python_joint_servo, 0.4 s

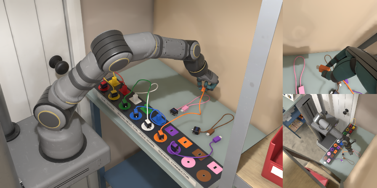R joints 50 35 47 96 131 -37 -108, 569 -110 991, 7 32 -95, 68 -71 -19, 2, tips 13 29 104, 13 49 105, 6 37 56. Torso joints 583. Base. Camera -251 -778 1838, 48 59 -65, 78 -62 1
arm.servo_j([0.871, 0.607, 0.814, 1.672, 2.282, -0.640, -1.879])
arm.gripper.move(0.002)
arm.move_thumb(0.013, 0.029, 0.104)
arm.move_index(0.013, 0.049, 0.105)
arm.move_middle(0.006, 0.037, 0.056)
torso.move(0.583)
base.move(0.000, 0.000, 0.000)

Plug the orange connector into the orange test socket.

arm.servo_j([0.734, 0.565, 0.747, 1.561, 2.256, -1.057, -1.826])
arm.gripper.move(0.000)
arm.move_thumb(0.014, 0.035, 0.102)
arm.move_index(0.014, 0.043, 0.103)
arm.move_middle(0.005, 0.037, 0.056)
